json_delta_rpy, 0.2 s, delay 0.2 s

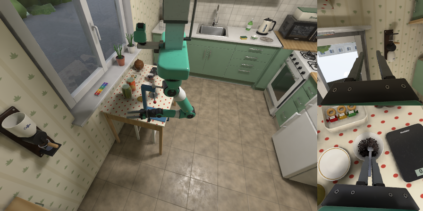R 203 -590 75, 50 -25 -83, -55 -83 -8, 8. L 318 228 285, 99 8 -10, -8 100 0, 38. Base. Camera 26 899 1174, 5 -66 -75, -100 -8 0

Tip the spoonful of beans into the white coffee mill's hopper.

{"right": {"position": {"x": -7.0, "y": 5.8, "z": 6.8}, "rotation": {"roll": 1.8, "pitch": 1.4, "yaw": -0.6}, "grip": 0.00}}
